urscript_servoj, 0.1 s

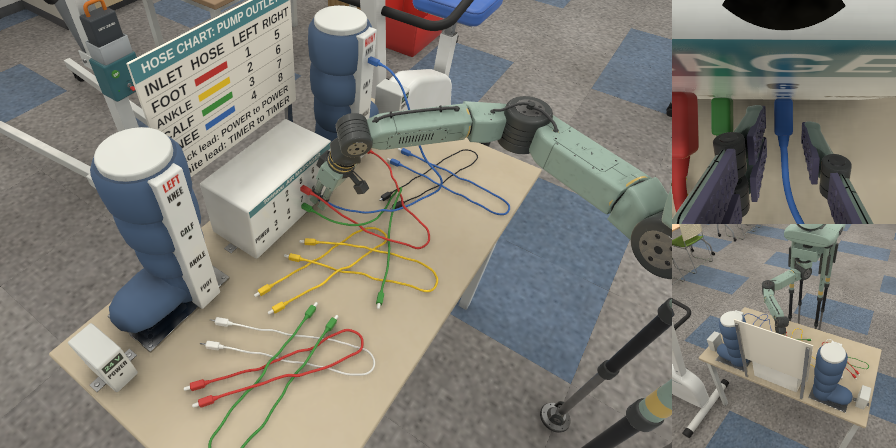R joints 29 90 -92 75 76 -76 48, 914 94 56, 33 0 -95, 0 -100 0, 27. Torso joints 621. Base. Camera 411 758 913, 37 -54 -76, -81 -59 2
servoj([0.4978, 1.5694, -1.5971, 1.3042, 1.3290, -1.3190, 0.8404])
rq_move(197)
set_torso([0.621])
set_base([0.000, 0.000, 0.0000])

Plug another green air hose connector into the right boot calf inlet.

servoj([0.5332, 1.6178, -1.5733, 1.3800, 1.3646, -1.3578, 0.8640])
set_torso([0.618])
set_base([0.000, 0.000, -0.0001])
